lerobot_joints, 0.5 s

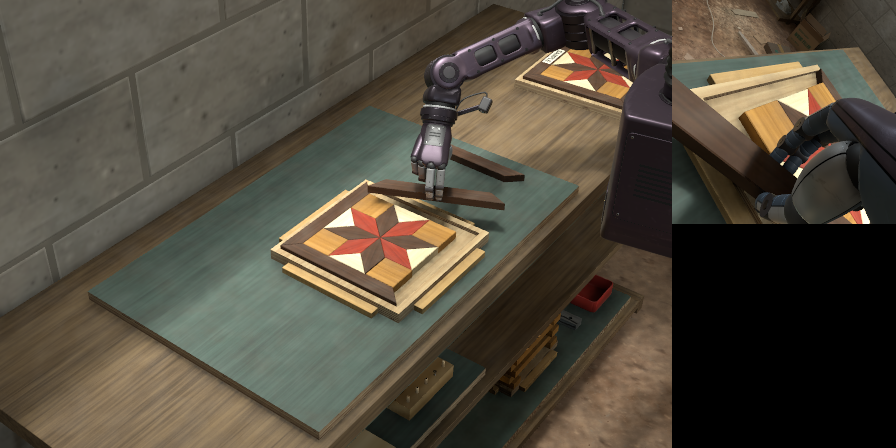R joints 86 48 -103 96 121 -57 -71, 447 -114 905, 0 0 -100, -24 97 0, 23, tips 13 22 104, 19 58 105, 5 58 105, -8 35 48, -18 35 43. Torso joints 670. Base. Camera -115 1262 1924, 39 -70 -60, -88 -48 -1
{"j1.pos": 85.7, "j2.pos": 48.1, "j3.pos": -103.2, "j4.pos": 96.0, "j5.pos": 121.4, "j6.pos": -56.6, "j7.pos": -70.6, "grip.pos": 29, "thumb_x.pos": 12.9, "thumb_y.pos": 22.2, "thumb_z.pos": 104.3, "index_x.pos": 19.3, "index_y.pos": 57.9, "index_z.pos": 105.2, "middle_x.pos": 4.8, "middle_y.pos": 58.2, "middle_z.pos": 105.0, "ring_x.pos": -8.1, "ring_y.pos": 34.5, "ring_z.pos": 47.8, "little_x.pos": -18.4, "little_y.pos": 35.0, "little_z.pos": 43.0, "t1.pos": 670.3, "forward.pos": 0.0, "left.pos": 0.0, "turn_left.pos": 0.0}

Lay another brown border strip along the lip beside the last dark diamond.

{"j1.pos": 84.7, "j2.pos": 32.1, "j3.pos": -102.0, "j4.pos": 91.6, "j5.pos": 123.4, "j6.pos": -70.3, "j7.pos": -88.2, "grip.pos": 11, "thumb_x.pos": 13.9, "thumb_y.pos": 33.8, "thumb_z.pos": 101.5, "index_x.pos": 19.1, "index_y.pos": 51.9, "index_z.pos": 103.8, "middle_x.pos": 5.4, "middle_y.pos": 52.9, "middle_z.pos": 103.6, "ring_x.pos": -8.1, "ring_y.pos": 35.1, "ring_z.pos": 47.2, "little_x.pos": -18.1, "little_y.pos": 34.8, "little_z.pos": 43.1, "t1.pos": 673.9, "forward.pos": 0.0, "left.pos": 0.0, "turn_left.pos": 0.0}
